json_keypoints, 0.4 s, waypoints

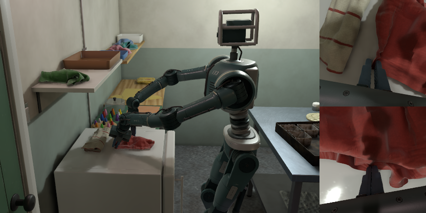R 563 -110 14, 1 1 -100, 100 -5 1, 0. L 642 38 25, 39 -31 -87, -92 -15 -36, 8. Base. Camera 291 1581 773, 6 -95 -32, -100 -7 0
{"right": {"points": [562.1, -110.7, 133.6, 553.5, -109.1, 13.5, 573.4, -110.0, 13.7]}, "left": {"points": [595.0, 75.3, 129.1, 629.0, 36.0, 20.0, 655.1, 40.1, 30.3]}, "base": [0.0, 0.0, 0.000]}

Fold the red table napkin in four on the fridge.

{"right": {"points": [561.3, -110.6, 130.6, 547.2, -109.2, 10.6, 575.5, -110.5, 10.6]}, "left": {"points": [595.3, 75.3, 128.9, 630.6, 36.2, 20.3, 653.9, 39.9, 29.5]}}
